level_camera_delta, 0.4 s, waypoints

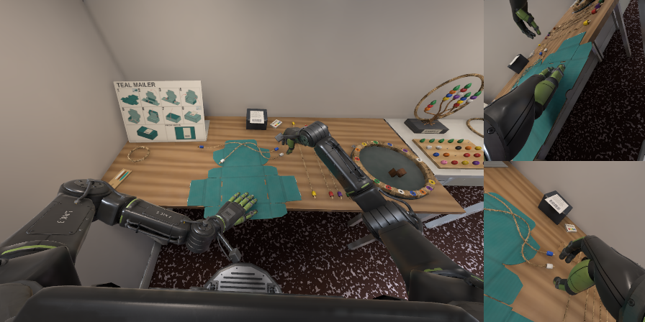R 202 515 510, 0 99 11, -8 -11 99, 38, tips 15 21 124, 24 73 126, 6 73 125, -9 41 66, -21 39 59. L -10 629 226, 13 98 17, -61 21 -77, 27, tips 56 -104 75, 27 -142 98, 5 -149 107, -17 -144 99, -40 -123 85. Base. Head 2 50. Camera 1417, 0 77 64, 100 0 0

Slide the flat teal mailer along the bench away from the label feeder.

R512531419471488497501t500500500i500500499m500500500r500500500l500500500 L443450542487480505503t500499500i500499499m499496495r499498497l500500500 B500500500
